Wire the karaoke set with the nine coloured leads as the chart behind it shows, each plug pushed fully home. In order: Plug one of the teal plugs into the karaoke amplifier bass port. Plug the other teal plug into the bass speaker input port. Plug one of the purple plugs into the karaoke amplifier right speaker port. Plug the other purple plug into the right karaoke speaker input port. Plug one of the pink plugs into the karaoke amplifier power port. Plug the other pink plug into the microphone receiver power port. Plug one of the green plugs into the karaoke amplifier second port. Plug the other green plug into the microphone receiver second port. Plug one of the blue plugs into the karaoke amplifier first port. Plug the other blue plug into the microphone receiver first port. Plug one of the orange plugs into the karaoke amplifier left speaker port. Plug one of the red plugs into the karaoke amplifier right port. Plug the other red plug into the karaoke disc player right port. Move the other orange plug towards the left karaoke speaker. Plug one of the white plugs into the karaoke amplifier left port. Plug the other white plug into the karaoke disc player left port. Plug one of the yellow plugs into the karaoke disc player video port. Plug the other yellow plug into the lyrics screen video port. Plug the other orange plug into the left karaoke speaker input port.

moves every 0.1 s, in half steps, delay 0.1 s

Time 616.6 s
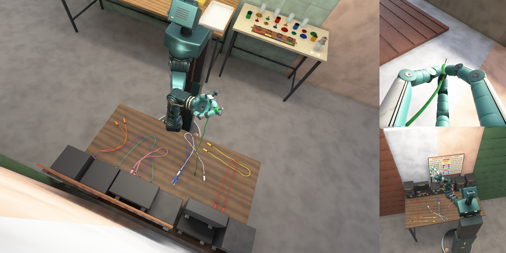C562 R541646345532426440410457506008t500489651i511507652m490506651e506746384

R500548539495470502500i471486478m527486481
R484542553493464503500i470486478m527486481
R480540559493462503500i470486478m527486481
R480540559493462503500i470487478m527486481
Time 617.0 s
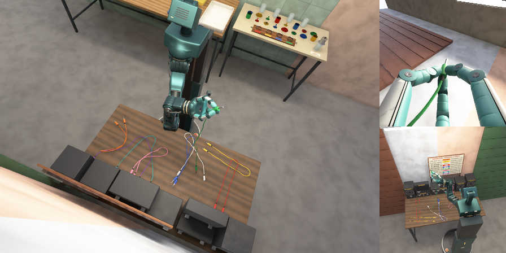C562 R541657354545425452411455487008t500489651i511507652m490506651e503756390

R484540557492462501500i470487478m527486481
R484542557491464500500i470487478m527486481
R484552557493468499500i470487478m527486481
R484564557496472500500i470487478m527486481
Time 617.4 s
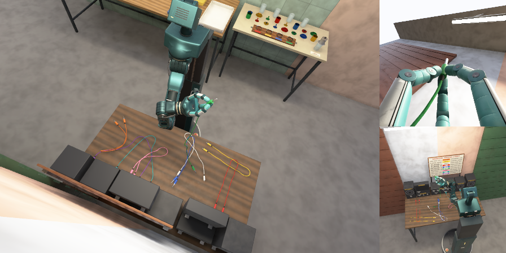C562 R538666367556423469418454466008t500489651i511507652m490506651e496764397

R484572557498474501500i470487478m527486481
R485576555500474500500i470487478m527486481
R486578554498474501500i470487478m527486481
R488578551498474501500i470487478m527486481
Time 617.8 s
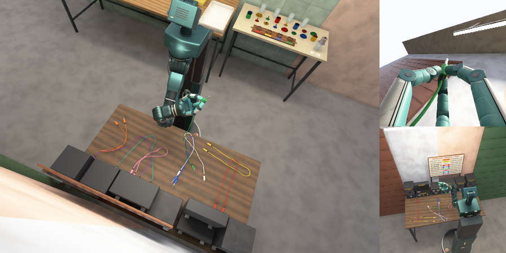C562 R534684381561422483427454450008t500489651i511507652m490506651e496778412

R488578551499474503500i470487478m527486481
R488578551499474503500i470487478m527486481
R485578550500476500500i470487478m527486481
R482578543500484500500i470487478m527486481
